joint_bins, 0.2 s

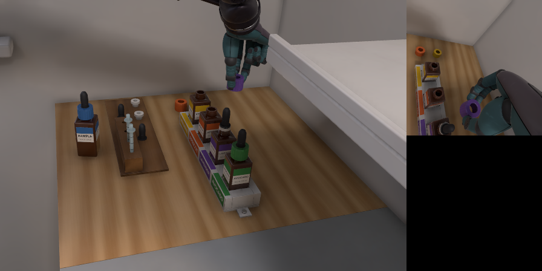R joints 66 53 39 73 1 39 -58, 568 -355 205, 0 0 -100, 98 20 0, 25, tips 15 25 125, 24 65 125, 6 66 125, -10 42 58, -22 41 52. Torso joints 790. Base. Camera -84 -709 534, 71 46 -53, 57 -82 7

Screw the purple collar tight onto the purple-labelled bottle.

133 136 129 134 127 122 117 28 128 128 128 128 128 128 128 128 128 128 128 128 128 128 128 128 128 128 128
